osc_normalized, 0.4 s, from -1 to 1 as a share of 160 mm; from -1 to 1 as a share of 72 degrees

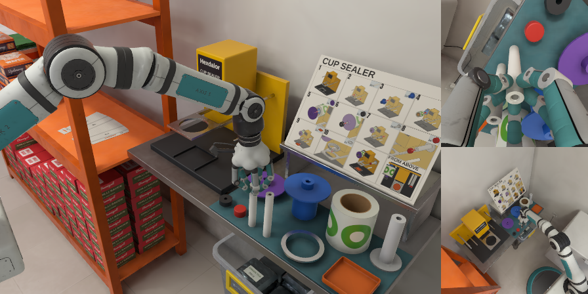R 746 -126 950, 8 -6 -99, 97 -20 10, 17, tips 0 -16 145, 17 -6 146, 10 14 146, -10 14 146, -16 -5 145. Base. Camera 176 -769 1619, 49 69 -53, 81 -58 0

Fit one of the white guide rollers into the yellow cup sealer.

[-0.002, 0.001, 0.039, 0.000, 0.000, 0.000, 0.99, 0.000, 0.032, -0.018, -0.047, 0.019, -0.031, -0.026, -0.036, -0.029, 0.028, -0.036, -0.029, 0.048, 0.014, -0.032, 0.000, 0.000, 0.000]
